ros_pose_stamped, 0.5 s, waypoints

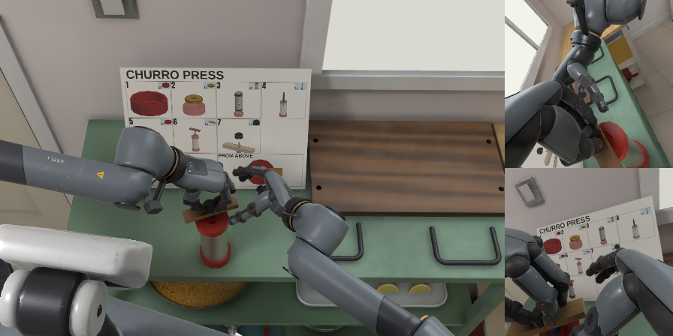R 507 13 205, -15 80 -58, 98 19 0, 88, tips 17 -5 123, 28 99 125, 6 99 125, -13 40 66. L 459 57 228, 0 1 -100, -52 85 1, 19, tips 17 -29 123, 25 -64 124, 6 -65 125, -14 -43 56. Base. Camera -59 -193 1223, 52 17 -84, 31 -95 0
right_pose: {position: {x: 0.5072, y: 0.0131, z: 0.2052}, orientation: {x: -0.567, y: -0.685, z: -0.293, w: 0.351}}
right_gripper: {position: 0.0880}
right_thumb: {thumb_x: 0.0167, thumb_y: -0.0054, thumb_z: 0.1234}
right_index: {index_x: 0.0284, index_y: 0.0991, index_z: 0.1247}
right_middle: {middle_x: 0.0056, middle_y: 0.0990, middle_z: 0.1245}
right_ring: {ring_x: -0.0131, ring_y: 0.0403, ring_z: 0.0663}
left_pose: {position: {x: 0.4588, y: 0.0567, z: 0.2282}, orientation: {x: -0.270, y: 0.963, z: 0.005, w: 0.001}}
left_gripper: {position: 0.0187}
left_thumb: {thumb_x: 0.0171, thumb_y: -0.0293, thumb_z: 0.1231}
left_index: {index_x: 0.0250, index_y: -0.0638, index_z: 0.1245}
left_middle: {middle_x: 0.0056, middle_y: -0.0653, middle_z: 0.1245}
left_ring: {ring_x: -0.0135, ring_y: -0.0426, ring_z: 0.0563}
base: {forward: 0.0000, left: 0.0000, turn_left: 0.000}

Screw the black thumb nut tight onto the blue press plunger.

right_pose: {position: {x: 0.5075, y: 0.0129, z: 0.2055}, orientation: {x: -0.567, y: -0.685, z: -0.293, w: 0.351}}
right_gripper: {position: 0.0882}
right_thumb: {thumb_x: 0.0163, thumb_y: -0.0056, thumb_z: 0.1231}
right_middle: {middle_x: 0.0056, middle_y: 0.0987, middle_z: 0.1249}
right_ring: {ring_x: -0.0134, ring_y: 0.0405, ring_z: 0.0655}
left_pose: {position: {x: 0.4602, y: 0.0578, z: 0.2305}, orientation: {x: 0.106, y: 0.994, z: 0.002, w: 0.000}}
left_gripper: {position: 0.0037}
left_thumb: {thumb_x: 0.0191, thumb_y: -0.0489, thumb_z: 0.1163}
left_index: {index_x: 0.0241, index_y: -0.0541, index_z: 0.1215}
left_middle: {middle_x: 0.0056, middle_y: -0.0543, middle_z: 0.1199}
left_ring: {ring_x: -0.0133, ring_y: -0.0427, ring_z: 0.0563}
